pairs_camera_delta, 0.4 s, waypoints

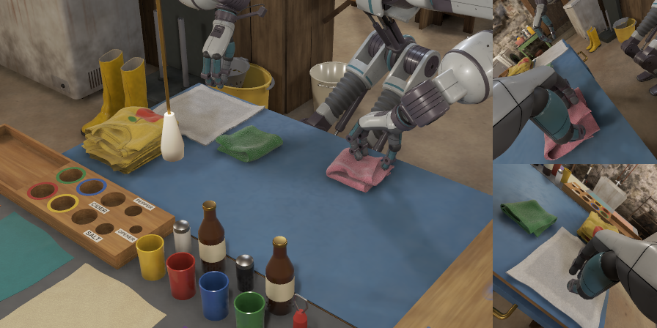R -75 -246 2058, 3 84 55, -52 48 -71, 10, tips 21 43 153, 29 74 154, 6 73 154. L 321 -17 1768, -3 80 60, 72 43 -54, 48, tips 21 -24 153, 30 -92 154, 6 -92 154. Base. Camera 1805, -3 -83 -55

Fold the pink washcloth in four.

R: position x=+0 y=+0 z=+0 grip=-1 thumb thumb_x=+0 thumb_y=+0 thumb_z=+0 index index_x=+0 index_y=+0 index_z=+0 middle middle_x=+0 middle_y=+1 middle_z=-1 | L: position x=+0 y=+3 z=+2 grip=+1 thumb thumb_x=+0 thumb_y=+0 thumb_z=+0 index index_x=+0 index_y=+0 index_z=+0 middle middle_x=+0 middle_y=+0 middle_z=+0
